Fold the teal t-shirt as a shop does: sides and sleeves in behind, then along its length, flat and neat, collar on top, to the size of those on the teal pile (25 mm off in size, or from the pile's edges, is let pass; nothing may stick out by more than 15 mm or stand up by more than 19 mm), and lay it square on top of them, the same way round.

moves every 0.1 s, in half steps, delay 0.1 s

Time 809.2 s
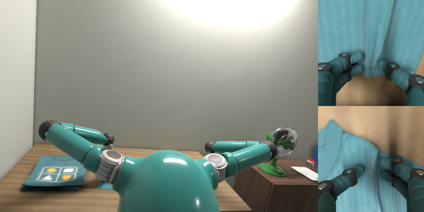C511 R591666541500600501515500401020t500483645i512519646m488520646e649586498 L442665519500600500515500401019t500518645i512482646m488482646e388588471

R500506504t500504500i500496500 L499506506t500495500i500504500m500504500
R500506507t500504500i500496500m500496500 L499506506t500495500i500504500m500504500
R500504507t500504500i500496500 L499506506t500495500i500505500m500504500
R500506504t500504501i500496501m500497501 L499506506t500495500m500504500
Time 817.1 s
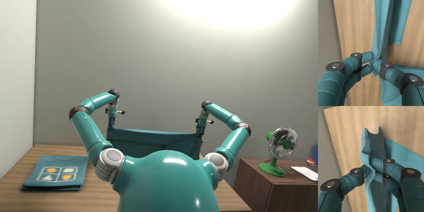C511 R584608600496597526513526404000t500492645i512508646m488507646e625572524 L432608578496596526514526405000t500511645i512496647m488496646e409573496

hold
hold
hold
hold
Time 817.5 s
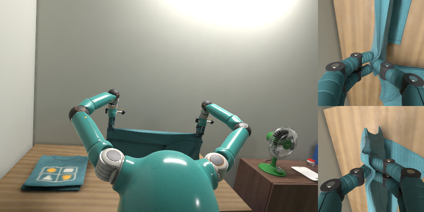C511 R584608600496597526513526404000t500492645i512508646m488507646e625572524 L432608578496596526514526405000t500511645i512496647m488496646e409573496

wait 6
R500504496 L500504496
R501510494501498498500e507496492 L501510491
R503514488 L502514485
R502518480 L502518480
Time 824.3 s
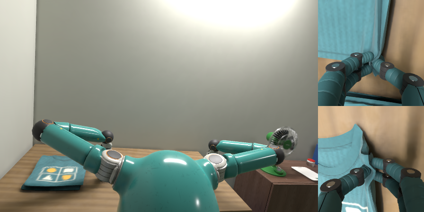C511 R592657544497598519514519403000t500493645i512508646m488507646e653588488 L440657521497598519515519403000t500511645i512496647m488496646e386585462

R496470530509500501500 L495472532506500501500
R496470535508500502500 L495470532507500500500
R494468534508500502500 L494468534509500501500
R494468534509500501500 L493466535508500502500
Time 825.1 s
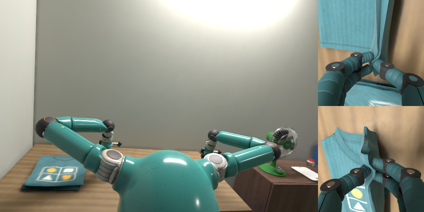C511 R589642559495595530514531406000t500493645i512508646m488507646e651585493 L438642537496595530515531406000t500511645i512496647m488496646e388583466

R494468534509500501500 L494468534508500502500
R496468535507500500500 L494468534508500502500
R495470532506500501500 L495470532508500502500
R495472532508500502500 L496472530509500501500e507490509
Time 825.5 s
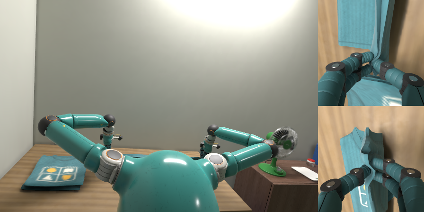C511 R588635566494593535514536408000t500493645i512508646m488507646e649584497 L437635544495593536514536408000t500511645i512496647m488496646e389581469

R497474528508500502500 L495474527507500500500e506488506
R497476524507500500500 L495476525506500501500
R497480521504502500500 L497480521505500503500
R496484519504502500500 L498484520504500500500
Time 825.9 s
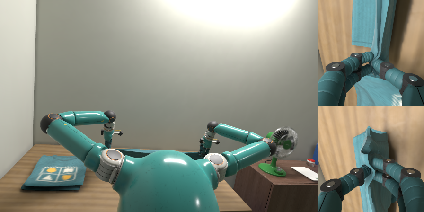C511 R587630572494592540513540409000t500493645i512508646m488507646e647583499 L436630550494591540514540410000t500511645i512496647m488496646e390580470

R498490511 L498490511
L499496502502500501500
hold
hold
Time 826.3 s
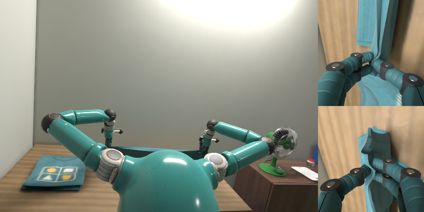C511 R587629573494591541513541410000t500493645i512508646m488507646e647582500 L436629551494591541514542410000t500511645i512496647m488495646e390579471

hold
hold
hold
hold
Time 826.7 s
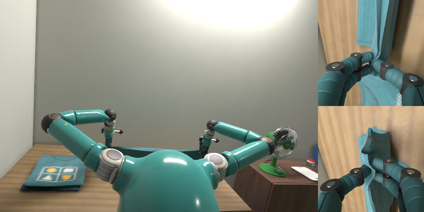C511 R587629573494591541513541410000t500493645i512508646m488507646e647582500 L436629551494591541514542410000t500511645i512496647m488495646e390579471

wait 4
R501504498500498500500 L500504500498500499500
R501508498 L498508499
R502514497 L500514496497502501500
R502518492 L501518491
R504520486498500499500 L501522487
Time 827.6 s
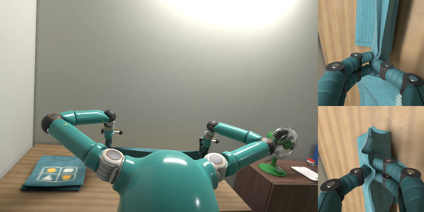C511 R587631573494591541514541410000t500493645i512508646m488507646e647583500 L436630551494591540513540409000t500511645i512496647m488496646e390580471

R504522481 L502524480
R505526475497500501500 L504526474498500499500
R506528471497500501500 L506528471
R504528470496500500500 L504530470496500500500
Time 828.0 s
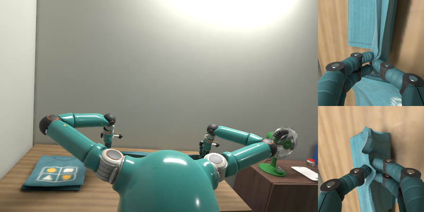C511 R588637568494592539514540409000t500493645i512508646m488507646e649584496 L436636546495592539513540409000t500511645i512496647m488496646e389582468

R504530470 L504528470494500499500
R506528471496500500500 L505528473
R505526473496500500500 L505526473496500500500
R505524473496500500500 L503524472496500500500
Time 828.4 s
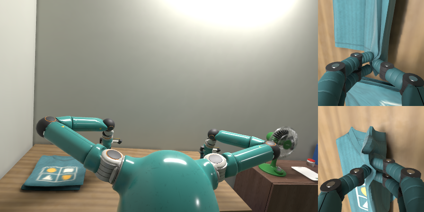C511 R589642562494593537514537408000t500493645i512508646m488507646e651585493 L437642540495593537513537408000t500511645i512496647m488496646e388583466

R506522471494500499500 L504522470494500499500
R506518466494500499500 L506520466494500499500
R507518465494500499500e507512483 L504516465494500499500
R507518465492500498500 L505516464491500499500
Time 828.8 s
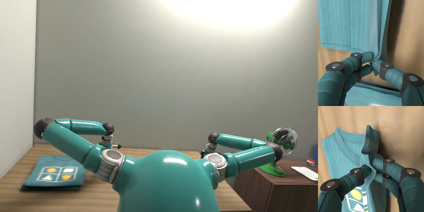C511 R590648554495594533514533407000t500493645i512508646m488507646e652587489 L438648532496594533514533407000t500511645i512496647m488496646e386584462

R506518466491500499500 L507520465491500499500
R506522466491500499500 L505524468491500499500
R504524470489500498500 L502526469489500498500
R504526470489500498500 L504526470489500498500
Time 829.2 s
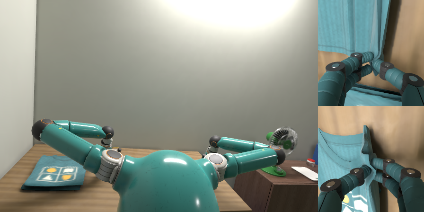C511 R591652548495596527514528405000t500493645i512508646m488507646e653588486 L440652526496596527514528405000t500511645i512496647m488496646e386585461

R505528473489500498500 L505526473489500498500
R505526475489500498500 L504524474489500498500
R504524477489500498500 L503524476489500498500
R504522477489500498500 L504522477489500498500
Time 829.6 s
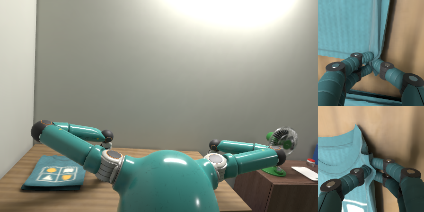C511 R592658541497598520515520403000t500493645i512508646m488507646e653588486 L440657519497598520514520403000t500511645i512496647m488496646e386586461

R502518480492500498500 L505518480489500498500
R503512483492500498500 L503512483492500498500e502496501
R504508486492500498500 L501508487494500499500
R502504489 L502504489496500500500
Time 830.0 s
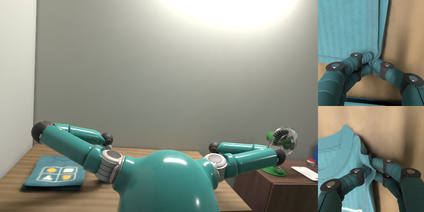C511 R593662536498599512515512402000t500493645i512508646m488507646e653588486 L441662514499599512514512402000t500511645i512496647m488496646e386586462

R501502494497500501500 L501504491496500500500
hold
R501500498
hold
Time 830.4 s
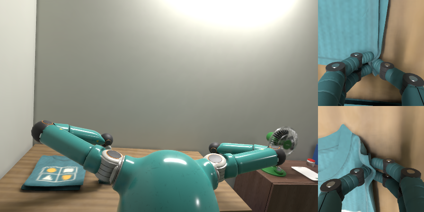C511 R593662535498599510515510402000t500493645i512508646m488507646e653588486 L441662513499600510514510402000t500511645i512496647m488496646e386586462

hold
hold
R499500502498502499500t500520489i500484493m500484492 Li500517491m500516492
R497500501t500510494i500494496m500493496 L502500501t500488493i500507495m500506496
R497500501t500489500i500511500m500512500 L503500502t500508499i500486499m500486500
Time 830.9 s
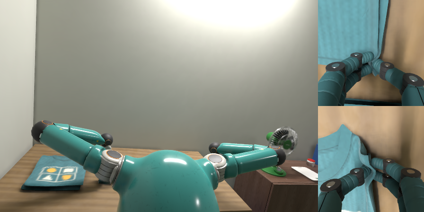C511 R593662535498600510514510402000t500493645i512508646m488507646e653588487 L441662513499600510515510402000t500511645i512496647m488496646e386586462

Rt500479500i500523500m500518500 Lt500522500i500477500m500475500
R498500499498500499500t500475501i500526500m500526500 L501500498t500525501i500477501m500476501
R499500497t500479501i500519501 L502500497i500478501m500479501
R499500497498500499500t500489500i500509500m500512500 L502500497497500501500t500508500i500487500m500489500
